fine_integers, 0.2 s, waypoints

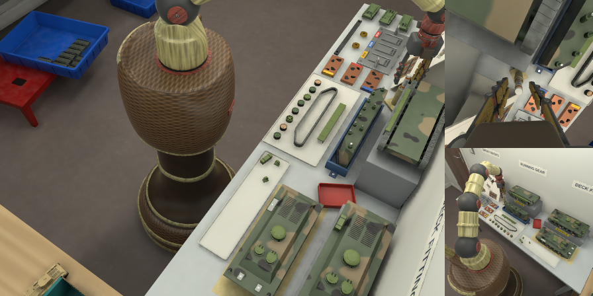R 753 272 131, 0 -1 -100, -96 -27 0, 50. Base. Camera 485 -887 1089, -20 56 -80, 94 33 0
75272,27223,13147,24965,-19012,141,5017,0,0,0

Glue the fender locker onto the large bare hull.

75283,27242,13158,24966,-19012,147,5636,9,17,1
